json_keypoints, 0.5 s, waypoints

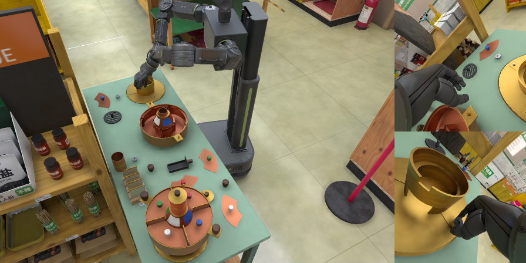R 481 -139 29, 1 -1 -100, 98 18 1, 12, tips 14 22 105, 12 55 106, 5 38 58, -8 34 52, -18 35 47. L 506 120 174, 0 0 -100, -98 -20 0, 16, tips 13 -25 105, 20 -54 105, 5 -53 105, -9 -34 56, -18 -33 50. Base. Camera 453 1388 1170, -13 -66 -74, -98 18 1
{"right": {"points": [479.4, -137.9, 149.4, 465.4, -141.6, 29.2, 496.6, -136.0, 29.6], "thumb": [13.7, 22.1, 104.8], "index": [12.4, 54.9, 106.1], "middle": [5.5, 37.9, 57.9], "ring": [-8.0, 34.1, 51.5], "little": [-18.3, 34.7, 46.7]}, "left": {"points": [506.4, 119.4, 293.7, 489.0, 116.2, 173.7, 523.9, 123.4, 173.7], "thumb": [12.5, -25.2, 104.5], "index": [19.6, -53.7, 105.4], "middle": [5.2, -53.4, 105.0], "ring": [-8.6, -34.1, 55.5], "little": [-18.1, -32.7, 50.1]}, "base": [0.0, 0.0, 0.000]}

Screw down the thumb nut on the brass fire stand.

{"right": {"points": [479.3, -137.8, 149.4, 463.4, -141.8, 29.2, 498.4, -135.6, 29.6], "thumb": [3.4, 20.6, 104.3], "index": [21.4, 57.0, 105.7], "middle": [5.5, 37.8, 57.5], "little": [-18.1, 34.7, 46.3]}, "left": {"points": [506.4, 119.4, 293.8, 488.7, 116.2, 173.8, 524.0, 123.4, 173.8], "thumb": [12.3, -25.3, 104.5], "index": [19.6, -54.2, 105.5], "middle": [5.3, -53.8, 105.0], "ring": [-8.7, -33.4, 54.9], "little": [-17.5, -33.0, 49.2]}, "base": [-0.1, 0.1, 0.000]}
